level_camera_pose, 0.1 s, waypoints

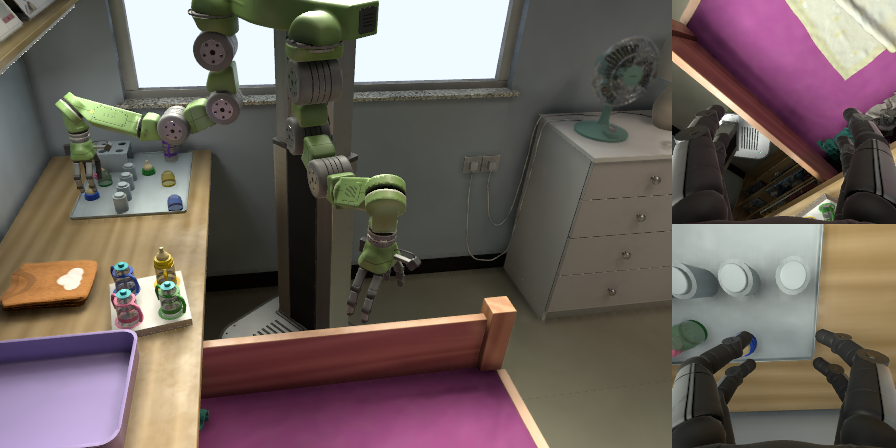R -774 870 1569, 1 100 -1, 16 -1 -99, 70, tips 18 -43 147, 18 43 147, -18 43 147, -18 -43 146. L 113 783 928, 0 100 0, -58 0 -81, 126, tips 18 74 147, 18 -74 147, -18 -74 147, -18 74 147. Base. Camera 977, 2 54 84, 100 -3 0
R306718642501600499516499401070t500500500i500500500m500500500r500500500 L528696482500600500442500419126t500500500i500500500m500500500r500500500 B500500500

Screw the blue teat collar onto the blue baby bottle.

R296723660500600500534500406070
